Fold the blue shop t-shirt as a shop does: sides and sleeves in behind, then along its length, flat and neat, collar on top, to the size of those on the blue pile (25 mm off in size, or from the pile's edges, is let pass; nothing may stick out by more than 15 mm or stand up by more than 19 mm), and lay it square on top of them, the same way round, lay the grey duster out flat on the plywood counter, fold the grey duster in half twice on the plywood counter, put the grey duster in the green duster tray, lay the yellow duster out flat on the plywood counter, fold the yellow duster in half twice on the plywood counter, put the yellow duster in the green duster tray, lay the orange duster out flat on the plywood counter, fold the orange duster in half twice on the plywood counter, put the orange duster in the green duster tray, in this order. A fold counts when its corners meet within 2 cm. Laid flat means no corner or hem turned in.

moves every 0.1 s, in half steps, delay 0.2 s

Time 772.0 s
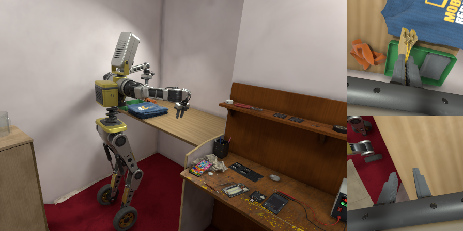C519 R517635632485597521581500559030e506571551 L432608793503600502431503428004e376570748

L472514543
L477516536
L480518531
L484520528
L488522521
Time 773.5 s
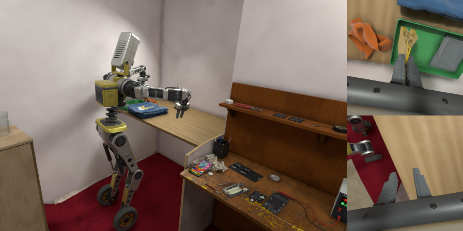C519 R517635632485597521581500559030e506571552 L420617812502600503431504428004e387571746

hold
L500514506
L498528512503500499500
L500534513503500497500
L497534514504500495500
L503536510506500496500
L502538507508500494500
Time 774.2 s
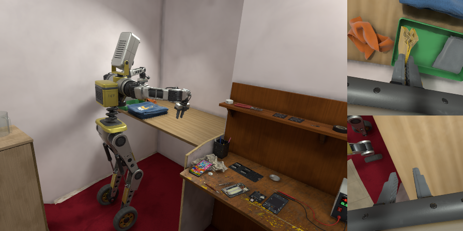C519 R517635632485597521581500559030e506571552 L420622814504600504431506428004e389572746

L500538506507500492500
L499534504508500490500
L497530497510500491500
L490528492510500491500
L484522486508500490500e425510497
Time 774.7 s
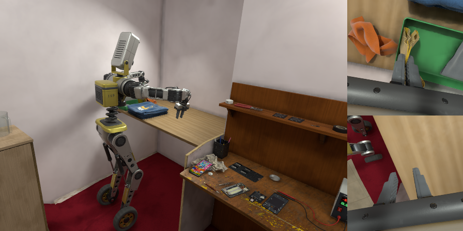C519 R517635632485597521581500559030e506571552 L420632816510599511431515429004e378579748

L482516479507500492500e424504492
L477514475509500493500e423500490
L476514472507500492500e427504485
L474516472505500493500e436500484
L477516475505502493500
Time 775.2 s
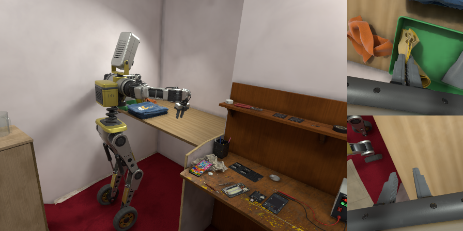C519 R517635632485597521581500559030e506571552 L416638812518596520433526431004e358582747

L477518475506502496500
L479520476506500496500
L486514485
hold
hold
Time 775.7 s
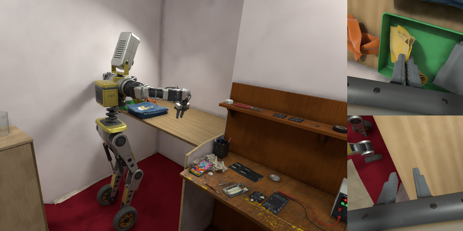C519 R517635632485597521581500559030e506571552 L409642805523594525434534432004e343582743

hold
hold
hold
Le502508501
Le501522498
hold
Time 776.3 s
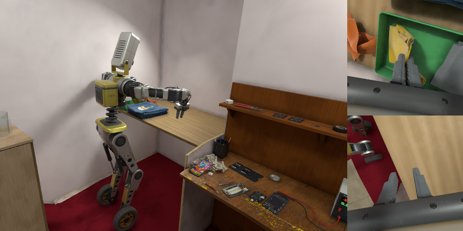C519 R517635632485597521581500559030e506571552 L408643804524594525435534432004e342582743

L500500500e498522495
Le501526496
Le503528497
Le505528498
Le504530495
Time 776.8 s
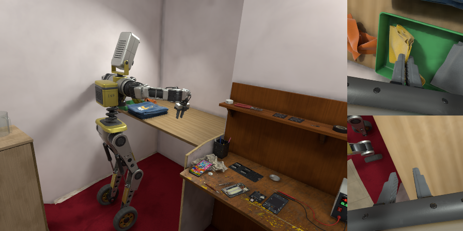C519 R517635632485597521581500559030e506571552 L409643804524594525435534432004e343589742

Le505530493
Le508532494
Le511536493
Le515540493
Le518542491
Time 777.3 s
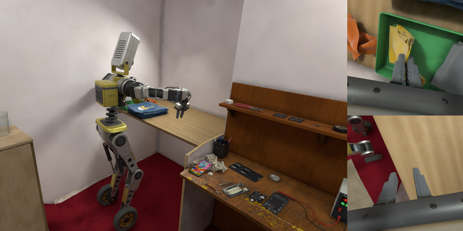C519 R517635632485597521581500559030e506571552 L409643804524594525435534432004e344596740

Le522544491
L502500501e527544488
Le530542487
Le533542486
L500500500e529534489
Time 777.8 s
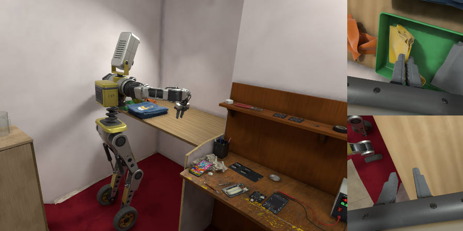C519 R517635632485597521581500559030e506571552 L409643804524594524435534432004e349607738

hold
L500500500
hold
hold
L491508488503500497500
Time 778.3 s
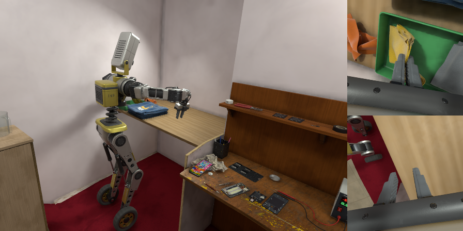C519 R517635632485597521581500559030e506571552 L409643804524594525435534432004e354614736

L482518479504500495500
L479520476506500496500
L480522478506500496500
L482524479504500495500
L482524479504500495500
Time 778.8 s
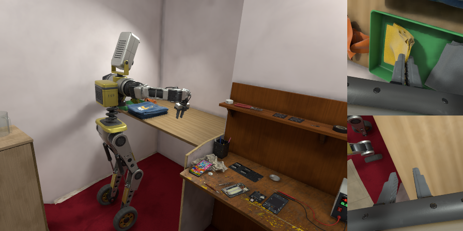C519 R517635632485597521581500559030e506571552 L405647800526592528436538433004e348617732

L483524481506502496500
L485526482506502496500
L487524483504500495500
L486524485504500495500
L488522487506500494500
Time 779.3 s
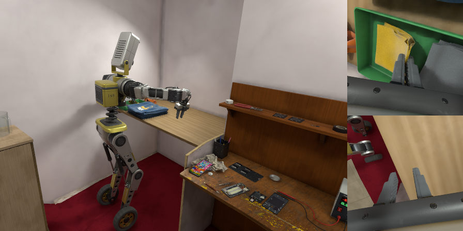C519 R517635632485597521581500559030e506571552 L400653795530590531437544436004e340621724

L489520488506500494500
L494512492
hold
hold
L497504497503500499500
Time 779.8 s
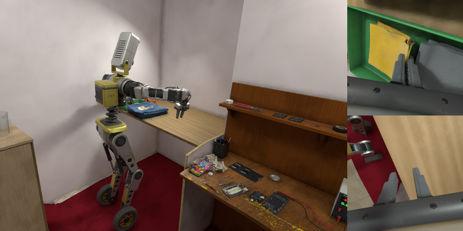C519 R517635632485597521581500559030e506571552 L398658792534587535439549437004e335625717

L493506491
L491506488503500497500
L493506491503500497500e497514480
Le500510487
L499502497
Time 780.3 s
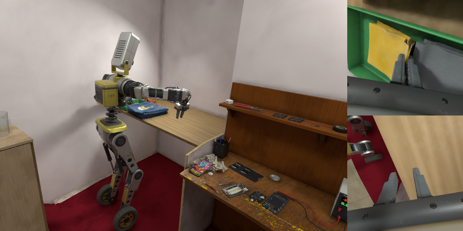C519 R517635632485597521581500559030e506571552 L396659790535586537440551438004e333626714

hold
L500500500
L500500500501500498510
L500500500501500498507
L497500497500500500515
L496500494
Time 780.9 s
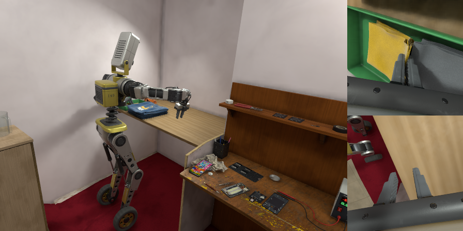C519 R517635632485597521581500559030e506571552 L396659790536586537440551438007e333627713

L494500494
L491500490
L489498488
L488498487
L486498486
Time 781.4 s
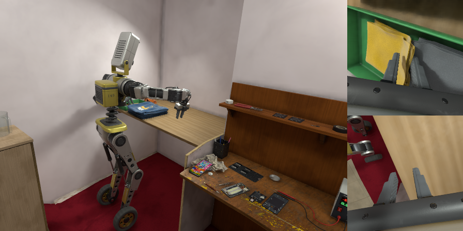C519 R517635632485597521581500559030e506571552 L394659788536586537440551439022e332627712

L484496484
L485492482497500501500
L487488483497500503500
L488482487496500505500
L489478490494500504500
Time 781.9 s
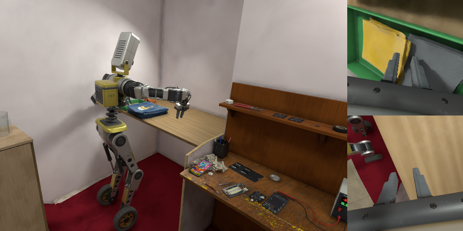C519 R517635632485597521581500559030e506571552 L390658784535586537440551438022e328627708

L493474491494500506500
L497468490493500508500
L499462491491500507500
L501456492491500507500
L503450492493500508500
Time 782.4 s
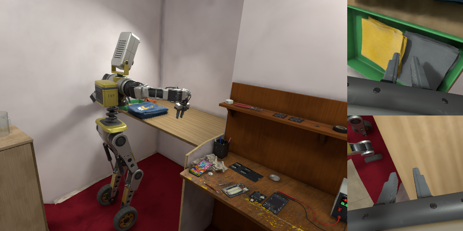C519 R517635632485597521581500559030e506571552 L388652781531590532438545436022e326623711

L505462493494500504500
hold
L500498500
hold
L500500500
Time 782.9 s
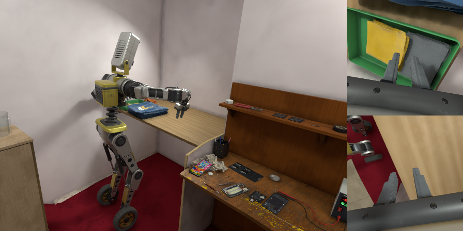C519 R517635632485597521581500559030e506571552 L389642779526593527436538433022e327618717

B505500500
B518500500
L502502501499500502500 B534500500
B545500500
B547500500
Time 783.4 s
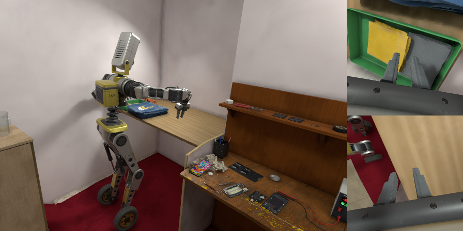C519 R519634633485597521581499559030e508571553 L390642781527592527436538433022e329618719

B539500501
B525500501
hold
hold
hold
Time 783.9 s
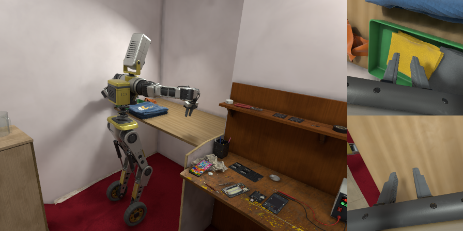C519 R536635648485597521581500559030e524571567 L407642795525593527435537433022e345618732

hold
hold
hold
hold
L514488515499494502507
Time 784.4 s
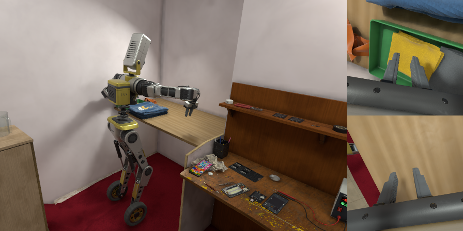C519 R536635647485597521581500559030e524571567 L407642794526593527436537433022e345618732

L527474531497486501514
L532470537497484501500
L532474537497484501507
L531478539497484501500
L532482541497484501507
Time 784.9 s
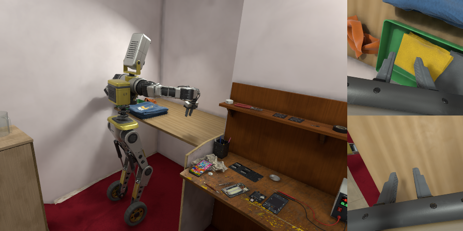C519 R536635647485597521581500559030e524571567 L412637800522594528442535427043e349613740

L532486541497484501500
L532492541497484501505
L534496542497482501500
L533500544497482501506
L535500546497482501500
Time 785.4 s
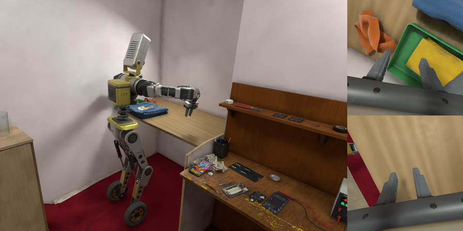C519 R536635647485597521581500559030e524571567 L421634811516595528453532418055e361607750

L535502546497482501505
L534504548497482501500
L533506550497482501506
L534508553497482501500
L531512549497482501500
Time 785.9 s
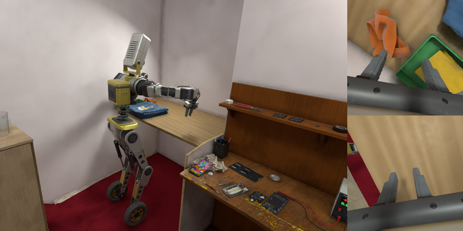C519 R536635647485597521581500559030e524571567 L431634824510596526468528410072e380605757

L519508530497488501500
L507502511500496500500
hold
hold
L500502500
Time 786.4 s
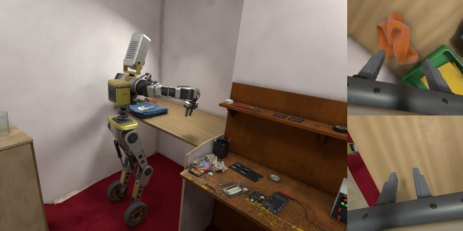C519 R536635647485597521581500559030e524571567 L436636832506597525477526406072e395599759

hold
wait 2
L501502498
hold
L498500499
hold
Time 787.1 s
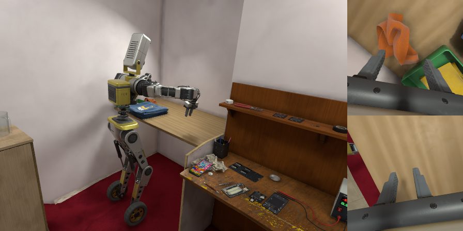C519 R536635647485597521581500559030e524571567 L436636832506597525477526406072e394600759

L501516504502500501500
L504544514506500500500
L506562519509500499497
L505562521510500497500
L504554518510500497500
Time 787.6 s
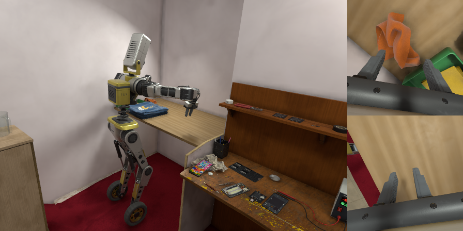C519 R536635647485597521581500559030e524571567 L437644834506596529477529407069e395602758

L504550514510500497500
L504546512507500498500
L504544512
L502536511502500501497
L502528507
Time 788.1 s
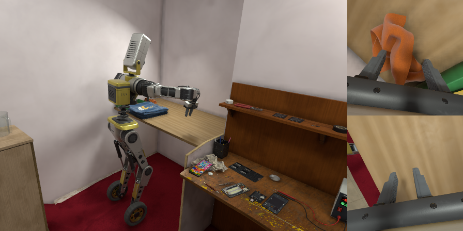C519 R536635647485597521581500559030e524571567 L438656838508594534478535409069e396606757

L501518504
hold
hold
hold
L500500500500500500482
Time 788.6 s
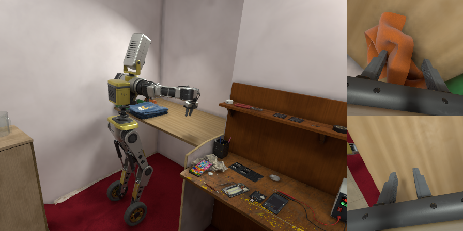C519 R536635647485597521581500559030e524571567 L438662840508593535478536409066e401605756

hold
hold
hold
L501500498500500500482
hold
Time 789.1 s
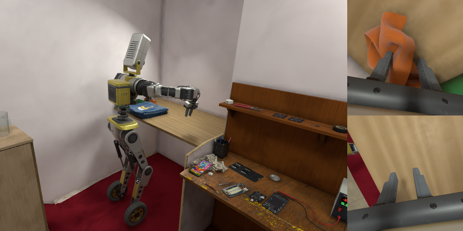C519 R536635647485597521581500559030e524571567 L438662840508593535478536409048e401605756

hold
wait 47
L500500500500500500490
L500500500500500500490
L500500500500500500490
hold
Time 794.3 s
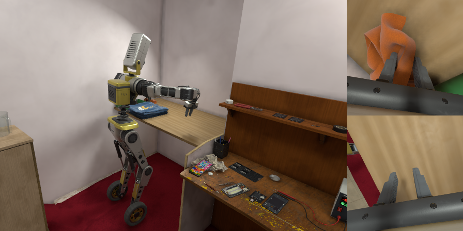C519 R536635647485597521581500559030e524571567 L438662839508593535478536409025e400605756

hold
L500500500500500500497
hold
hold
L500500500500500500493
L500500500500500500493
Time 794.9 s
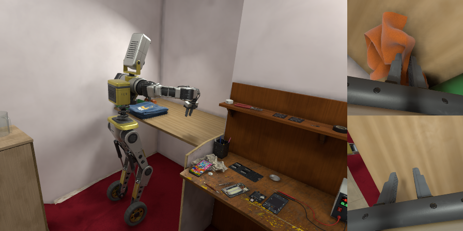C519 R536635647485597521581500559030e524571567 L438662839508593535478536409014e400605756

L500500500500500500495
L500500500500500500495
L500500500500500500495
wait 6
L500474500501502498500
L502446501
L503434499500502500500
L503434497500502500500
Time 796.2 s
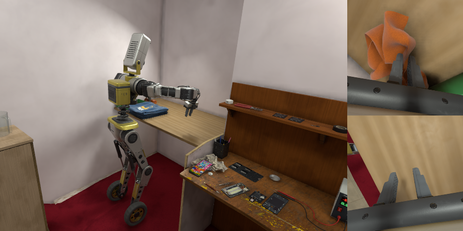C519 R536635647485597521581500559030e524571567 L438660839509593535477536410010e399605756

L504432495500502500500
L504430495502502501500
L506430496503504499500
L508430494
L508428494503504499500
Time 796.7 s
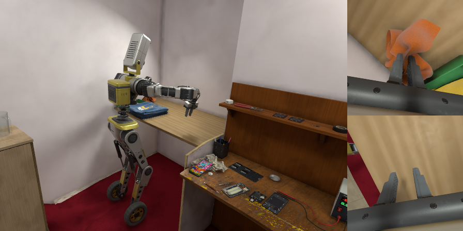C519 R536635647485597521581500559030e524571567 L439641838509593536476537410010e396602758

L511426493506506496500
L512424491508508494500
L514422490508508494500
L519422490508508496500
L521422488508508496500
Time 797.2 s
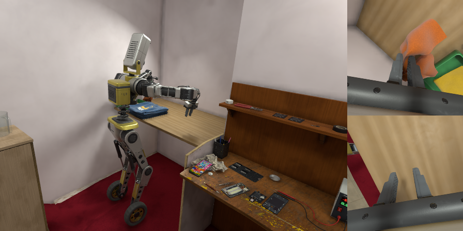C519 R536635647485597521581500559030e524571567 L442621837514591539472542413010e394597760

L520424486508508494500
L521426484508510494500
L522426480506510494500
L525428477504510495500
L528428476505512493500
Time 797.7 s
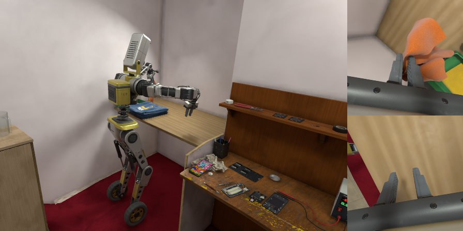C519 R536635647485597521581500559030e524571567 L447600833522587545468550419010e395591762

L531428473505512493500
L535430468505512493500
L538434465505512493500
L538442465505512493500
L541446463504512495500
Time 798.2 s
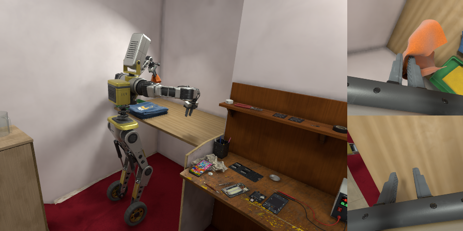C519 R536635647485597521581500559030e524571567 L454580825532583546463555425010e400584762

R499498502505498504500 L543452458499512496500
R501496503510498508503 L545456452494512498500
R502494505511498510500 L547460445492512499500
R502492507513496511500 L550462437489512500500
R502488511513496511500 L551466433491512501500
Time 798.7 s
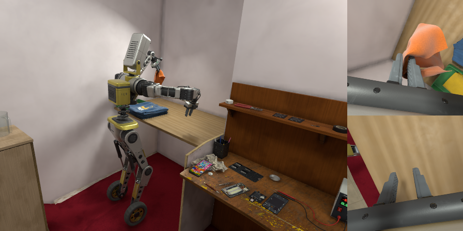C519 R536634647482595524580500560033e524572566 L465566814540581542457557430010e408577761

R504484514511498510500 L550468431492512499500e525468490
R505482517511498510500 L549476426492512499500e506472494
R504480518511496510500 L548484426490512499500e506470496
R505476521513496511500 L547490421487512502500e509470493
R507474524513498511503 L546494417483510505500e512464489
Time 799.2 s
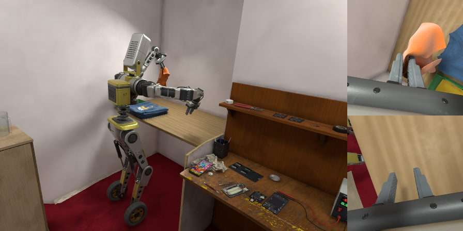C519 R537631651472590534579501562033e524572566 L479557795544584531449552431010e416568758

R506474525511498510500 L543496409483510507500e515462488
R508472526511498510500 L540496404482510509500e516464484
R509468529512498508500 L537496401480510508500e517464483
R506466530512496508500 L535496400480510508500e517464481
R508464532513496511500 L532498403481510506500e515464482
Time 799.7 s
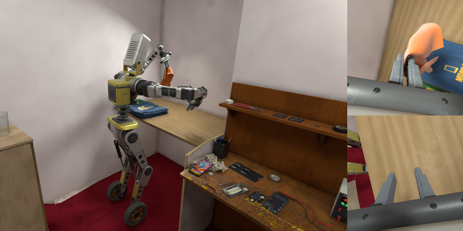C519 R539624657462582543577502564036e526572570 L491555772542590514440539430008e419559755

R510464533513498511500 L530498409483508507500e514464479
R510464533511498510500 L528500416484504509500e517466476
R509460535511498510503 L526500420484502509500e519468475
R508460537513498511500 L525502424485502507500e519470475
R508460537513496511500 L523504428487500508500e524478475
